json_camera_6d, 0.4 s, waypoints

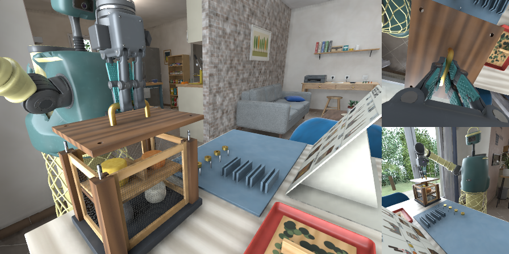R -124 -53 366, 4 96 28, 75 16 -64, 11. Base. Camera 328, -3 -96 -29
{"arm": {"position": [-0.124, -0.053, 0.366], "rotation": [0.658, -0.240, 0.714, 0.752, 0.155, -0.641], "gripper": 0.011}, "base": [0.000, 0.000, 0.000]}

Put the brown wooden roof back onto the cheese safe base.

{"arm": {"position": [-0.129, -0.039, 0.366], "rotation": [0.658, -0.233, 0.716, 0.752, 0.159, -0.640], "gripper": 0.000}, "base": [0.000, 0.000, 0.000]}
